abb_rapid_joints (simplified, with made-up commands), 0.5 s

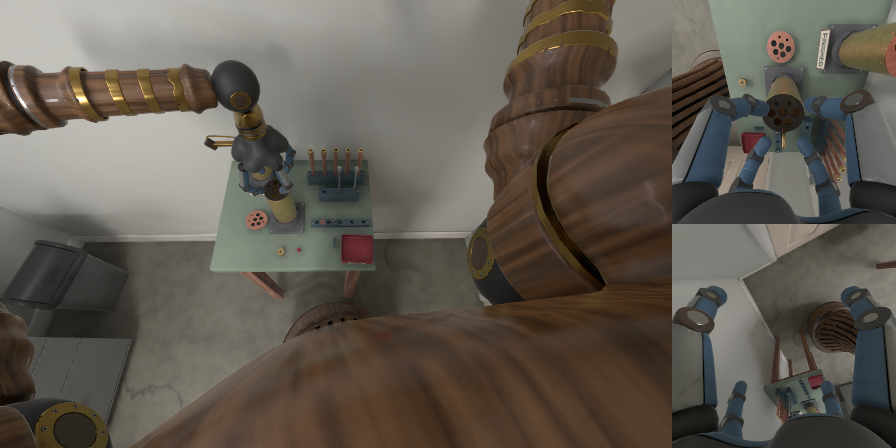R joints 30 107 84 116 72 87 -57, 108 -751 427, 0 0 -100, 0 100 0, 195, tips 0 -110 179, 109 0 179, 0 109 179, -109 0 179. L joints 25 94 -101 116 -91 78 115, 542 -15 242, -1 0 -100, 91 41 -1, 73, tips 0 51 178, 42 0 178, 0 -42 178, -43 0 178. Torso joints 466. Base. Camera 93 -26 829, 39 -16 -90, -37 -93 0
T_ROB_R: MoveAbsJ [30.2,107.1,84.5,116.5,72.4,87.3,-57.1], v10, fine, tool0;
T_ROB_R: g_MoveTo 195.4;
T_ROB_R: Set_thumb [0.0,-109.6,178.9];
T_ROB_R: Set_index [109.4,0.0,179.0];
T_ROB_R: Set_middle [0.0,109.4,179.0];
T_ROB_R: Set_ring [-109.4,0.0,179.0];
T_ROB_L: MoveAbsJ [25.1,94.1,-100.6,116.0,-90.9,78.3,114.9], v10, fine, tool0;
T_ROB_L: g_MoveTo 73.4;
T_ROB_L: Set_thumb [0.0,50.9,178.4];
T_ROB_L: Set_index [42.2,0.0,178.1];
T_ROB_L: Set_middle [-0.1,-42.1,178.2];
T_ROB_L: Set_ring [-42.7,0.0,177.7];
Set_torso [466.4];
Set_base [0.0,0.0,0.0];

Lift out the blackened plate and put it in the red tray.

T_ROB_L: MoveAbsJ [25.0,93.7,-101.1,116.1,-91.5,78.0,115.1], v10, fine, tool0;
T_ROB_L: g_MoveTo 70.3;
T_ROB_L: Set_thumb [0.0,45.7,178.5];
T_ROB_L: Set_index [44.9,0.0,178.9];
T_ROB_L: Set_middle [-0.1,-44.9,179.0];
T_ROB_L: Set_ring [-44.8,0.0,178.5];
Set_base [0.0,-0.1,0.0];
